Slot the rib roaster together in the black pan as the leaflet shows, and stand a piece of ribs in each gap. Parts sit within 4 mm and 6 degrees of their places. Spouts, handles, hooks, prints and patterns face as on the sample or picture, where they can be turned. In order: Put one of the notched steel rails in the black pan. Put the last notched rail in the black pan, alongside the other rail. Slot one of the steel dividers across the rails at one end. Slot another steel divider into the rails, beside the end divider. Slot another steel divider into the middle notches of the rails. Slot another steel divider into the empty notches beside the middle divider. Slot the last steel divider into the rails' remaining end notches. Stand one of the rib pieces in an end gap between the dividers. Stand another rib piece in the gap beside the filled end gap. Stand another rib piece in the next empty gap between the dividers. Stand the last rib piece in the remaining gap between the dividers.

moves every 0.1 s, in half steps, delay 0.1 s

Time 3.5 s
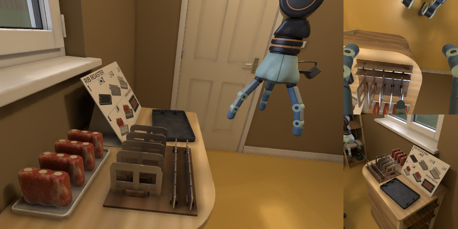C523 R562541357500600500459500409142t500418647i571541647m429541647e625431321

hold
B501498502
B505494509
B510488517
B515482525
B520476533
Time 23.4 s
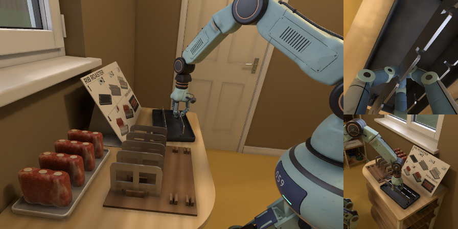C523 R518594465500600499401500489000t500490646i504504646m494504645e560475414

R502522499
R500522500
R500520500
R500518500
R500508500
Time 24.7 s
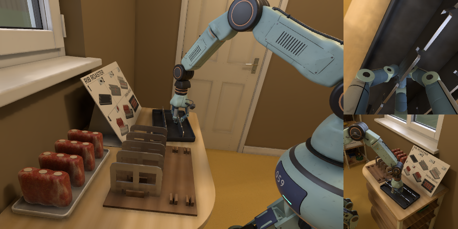C523 R518601464500600499401500488003t500488646i505505646m493505646e559480416

Rt500490500i511505500m492504500
R500500500t500491500i512506500m491505501
Rt500496500i509504500m493504501
hold
Ri501500501
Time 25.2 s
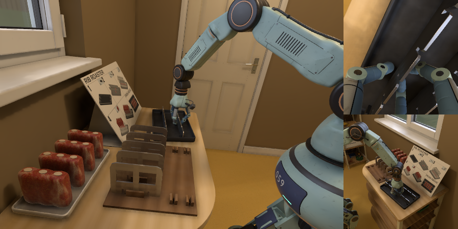C523 R518602464500600498401500488024t500479646i517510646m484510646e559480416

R500496500
R500484500
R500470500
R500458500
R499454498
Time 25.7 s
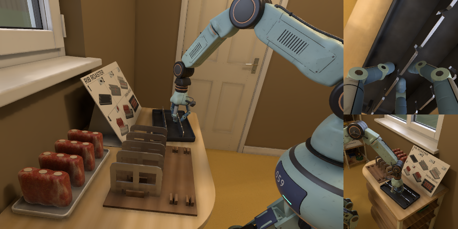C523 R518597464500600499401500488024t500480646i517510647m483510646e559478416

R495462489
R488472477500496500500
R477472454500488500500
R466470432500480500500
R461468421500474500500
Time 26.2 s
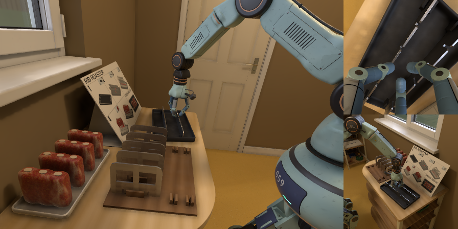C523 R515587457500600499402500482024t500480646i517510647m483510646e560471410

R459470418500470500500
R464476428500468500500
R473482442500466500500
R480486461498466501500
R487492475498468501500
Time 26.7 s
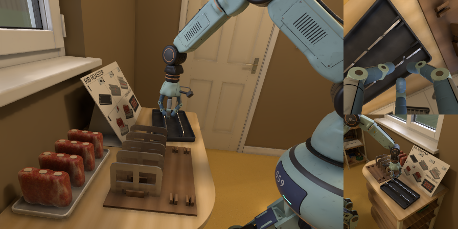C523 R505581438500600500412500453024t500480646i517510647m483510646e558464398

R493496486500468500500
R496498491500468500500
R498498496500474500500
R499498498500482500500
R500500500500488500500
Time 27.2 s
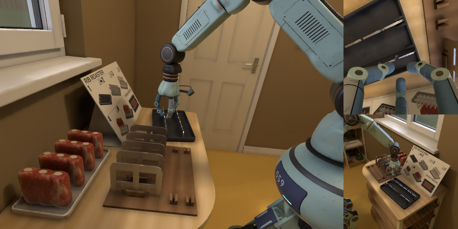C523 R504580435500600500428500431024t500480646i517510647m483510646e558463395

R500500500500490500500
R500500500500492500500
R500500500500492500500
R500500500500492500500
R500500500500492500500
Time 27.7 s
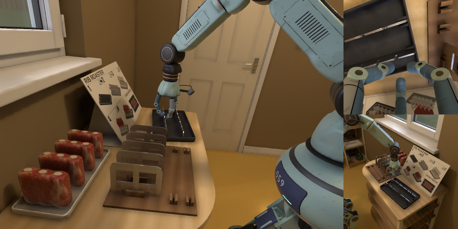C523 R504580435500600500435500424024t500480646i517510647m483510646e558463395

R500500500500486500500
R499500498500480500500
R497498495500476500500
R496498491500470500500
R492496484500466500500
